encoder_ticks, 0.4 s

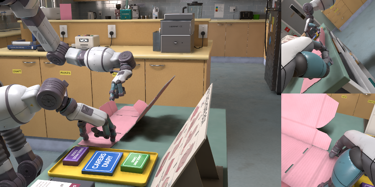R joints 1 15 7 119 36 -69 10, 512 -232 803, 1 42 -91, 100 -3 0, 53, tips 22 8 153, 21 109 154, 8 54 93. L joints 17 44 -16 100 96 -74 -93, 506 245 797, 16 -32 -93, 17 94 -29, 0, tips 44 -96 117, 40 -136 149, 8 -50 81. Torso joints 540. Base. Camera 820 -1328 1269, -13 96 -26, 99 13 -2
2061,2217,2132,3401,2461,1268,2167,53,22,8,153,21,109,154,8,54,93,2241,2543,1869,3181,3146,1210,991,0,44,-96,117,40,-136,149,8,-50,81,540,0,0,2048

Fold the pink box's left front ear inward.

2055,2208,2129,3385,2454,1298,2153,38,17,20,153,20,108,155,8,54,93,2288,2510,1828,3162,3107,1209,1027,0,44,-96,117,40,-137,149,8,-50,80,539,0,0,2048
